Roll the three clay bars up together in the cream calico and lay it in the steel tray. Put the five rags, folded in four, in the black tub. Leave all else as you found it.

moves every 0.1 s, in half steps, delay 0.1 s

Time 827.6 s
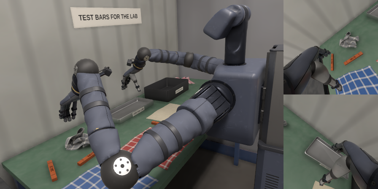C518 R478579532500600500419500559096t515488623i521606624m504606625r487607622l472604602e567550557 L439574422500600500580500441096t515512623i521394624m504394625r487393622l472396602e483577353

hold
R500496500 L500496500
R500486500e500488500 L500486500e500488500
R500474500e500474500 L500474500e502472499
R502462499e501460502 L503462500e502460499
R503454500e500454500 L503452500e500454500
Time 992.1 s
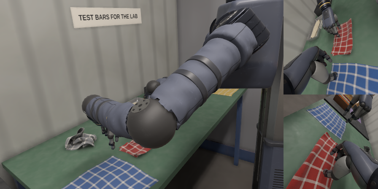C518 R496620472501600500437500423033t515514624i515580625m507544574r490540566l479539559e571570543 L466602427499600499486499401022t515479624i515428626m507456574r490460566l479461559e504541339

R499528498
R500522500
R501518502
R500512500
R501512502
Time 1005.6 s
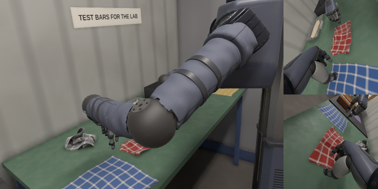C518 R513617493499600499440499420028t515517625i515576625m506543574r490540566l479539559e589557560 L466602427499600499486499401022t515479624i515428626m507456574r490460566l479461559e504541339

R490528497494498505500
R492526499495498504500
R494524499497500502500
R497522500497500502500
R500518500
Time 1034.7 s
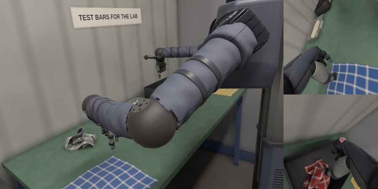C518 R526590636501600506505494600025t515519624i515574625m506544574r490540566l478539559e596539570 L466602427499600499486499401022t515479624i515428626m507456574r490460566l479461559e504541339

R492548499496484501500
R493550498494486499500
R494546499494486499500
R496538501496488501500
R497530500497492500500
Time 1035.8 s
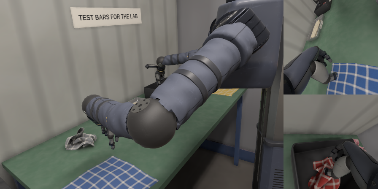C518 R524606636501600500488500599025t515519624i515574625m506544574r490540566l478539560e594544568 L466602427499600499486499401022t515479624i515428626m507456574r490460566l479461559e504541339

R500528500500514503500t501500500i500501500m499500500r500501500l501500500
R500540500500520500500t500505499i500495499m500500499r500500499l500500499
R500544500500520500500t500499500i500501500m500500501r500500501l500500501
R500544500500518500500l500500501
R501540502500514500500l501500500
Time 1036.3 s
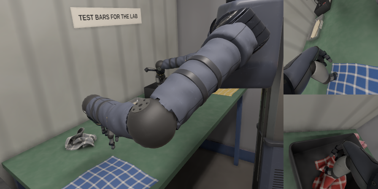C518 R524614636500600499501501600020t515522624i515571625m506543574r490540566l479539559e589549565 L466602427499600499486499401022t515479624i515428626m507456574r490460566l479461559e504541339

R502534499
R502526499
R500520500
R500518500
R500516500
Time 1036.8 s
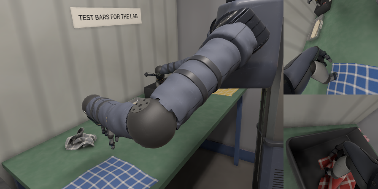C518 R524623636500600499507501600023t515520624i515574625m506543575r490540566l479539560e584552563 L466602427499600499486499401022t515479624i515428626m507456574r490460566l479461559e504541339

R500516500
R500512500
R499510498
R499510498500500500500
hold
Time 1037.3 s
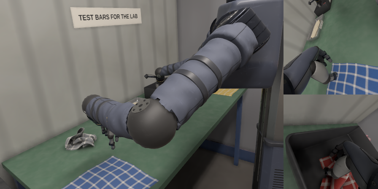C518 R524625636499600500507500600023t515520624i515573625m506543575r490540566l479539560e582553562 L466602426499600499486499401022t515479624i515428626m507456574r490460566l479461559e504541339

hold
R502510499t501504500i500497500
Rt501505500i500496500
Rt500505500
Rt500504500i500496500
Rt500504500
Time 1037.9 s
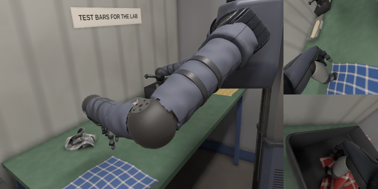C518 R524625636499600500507500600018t515524624i515571625m506543575r490540566l479539560e582553562 L466602426499600499486499401022t515479624i515428626m507456574r490460566l479461559e504541339

Rt500504500i500496500
Rt500504500
Rt500504500i500496500
Rt500504500i500496500
Rt500504500i500496500
Rt500504500i500496500
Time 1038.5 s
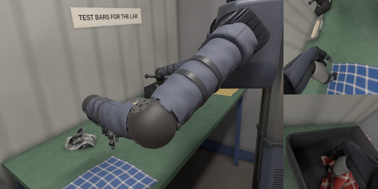C518 R524625636499600500507500600011t515530624i515568625m506543575r490540566l479539560e582553562 L466602426499600499486499401022t515479624i515428626m507456574r490460566l479461559e504541339

Rt500504500i500496500
Rt500504500i501495500
Rt500504500
Rt500504500i501495500
Rt500504500i500495500
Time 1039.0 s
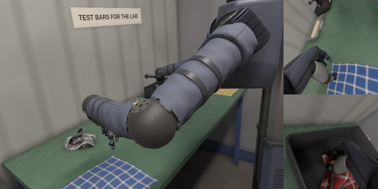C518 R524625636499600501507500600003t515535624i516563625m506543575r490540567l479539560e582553562 L466602426499600499486499401022t515479624i515428626m507456574r490460566l479461559e504541339

Rt500504500
Rt499505500i500495500
Rt500505500i501495500
Rt500506500i501495500
Rt500506500i500498500
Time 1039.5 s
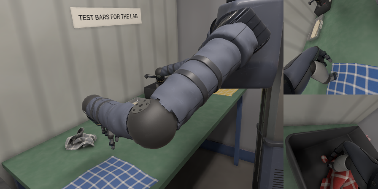C518 R524625636499600501507500600000t515541625i516557626m506543575r490540566l479539560e582553562 L466602426499600499486499401022t515479624i515428626m507456574r490460566l479461559e504541339

Rt500505499i500496499
Rt501509497i502488497m500500499r500500499l500500499
Rt502515495i503483495m500500497r500500497l500500497
Rt502518494i503481494
Rm500500497r500500497l501500497
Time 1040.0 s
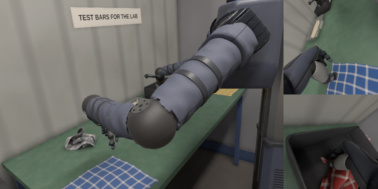C518 R524625636499600500507500600000t515541626i516556627m506544573r490540565l479539558e582553562 L466602426499600499486499401022t515479624i515428626m507456574r490460566l479461559e504541339

Rt501520493i503481493m500500497r500500497
Rt502520493m500500497r500500497l500500498
Rm500500497r500500497l500500498
Rm500500497r500500497l500500498
Rm500500497r500501497l500501498
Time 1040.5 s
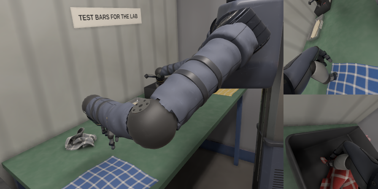C518 R524625636499600500507500600000t514541626i516556627m506544568r490540560l479539555e582553562 L466602426499600499486499401022t515479624i515428626m507456574r490460566l479461559e504541339

Rm500500497l500501498
Rm500500497
Rm500501498r499501499l500501499
Rm500501498
Rr500501499l500501499
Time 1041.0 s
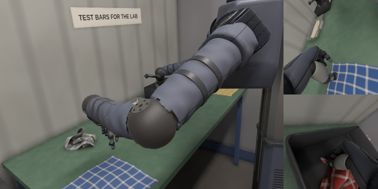C518 R524625636499600500507500600000t514541626i516556627m506545563r490541557l478541552e582553562 L466602426499600499486499401022t515479624i515428626m507456574r490460566l479461559e504541339

Rr500501499l500501499
hold
Rr500501499
Rr500501499
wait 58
R500508497
R500504497
R500496500
R502490499
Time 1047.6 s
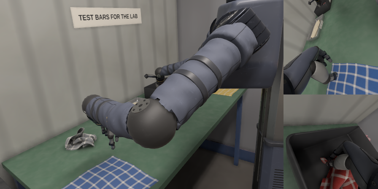C518 R524625636499600500507500600000t514541626i516556627m506545563r490543556l478542551e583553562 L466602427499600499486499401022t515479624i515428626m507456574r490460566l479461559e504541339

R502482499
R502476499
R500468500500498500500
R502462499500496500500
R503450498500494500500e529474518
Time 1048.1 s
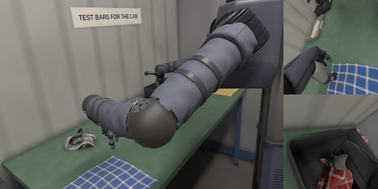C518 R524619635499600500506500600000t514541626i516556627m506545563r490543556l478542551e586552563 L466602427499600499486499401022t515479624i515428626m507456574r490460566l479461559e504541339

R505440496500492500500
R505438496500492500500
R504440495498492501500
R502450496498492501500
R502462499499494498500
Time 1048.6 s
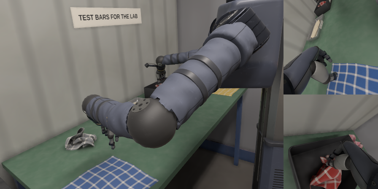C518 R525603635499600500499500600000t514541626i516556627m506545563r490543556l478542551e594544568 L466602427499600499486499401022t515479624i515428626m507456574r490460566l479461559e504541339

R502480499499496498500
R500492500
hold
hold
hold
